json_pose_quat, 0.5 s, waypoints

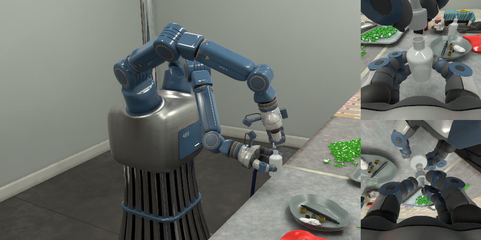R 638 -203 929, 18 23 -96, -47 88 13, 9, tips 0 -17 115, 16 17 118, -15 12 115. L 626 -204 843, 98 7 -21, 7 -100 0, 34, tips 0 29 115, 15 -28 117, -15 -29 117. Camera 1094 -1428 1403, -54 79 -30, 83 55 -4
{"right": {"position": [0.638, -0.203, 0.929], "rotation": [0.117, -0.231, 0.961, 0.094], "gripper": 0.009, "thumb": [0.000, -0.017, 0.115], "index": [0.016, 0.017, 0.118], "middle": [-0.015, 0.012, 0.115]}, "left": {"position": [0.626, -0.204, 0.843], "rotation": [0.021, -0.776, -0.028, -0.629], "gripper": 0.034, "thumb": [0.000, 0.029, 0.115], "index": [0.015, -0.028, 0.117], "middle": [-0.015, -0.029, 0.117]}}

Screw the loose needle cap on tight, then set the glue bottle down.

{"right": {"position": [0.639, -0.202, 0.921], "rotation": [0.095, -0.228, 0.963, 0.103], "gripper": 0.000, "thumb": [0.000, -0.013, 0.114], "index": [0.014, 0.011, 0.115], "middle": [-0.015, 0.012, 0.116]}, "left": {"position": [0.626, -0.205, 0.843], "gripper": 0.020, "thumb": [0.000, 0.018, 0.111], "index": [0.015, -0.019, 0.114], "middle": [-0.015, -0.020, 0.114]}}
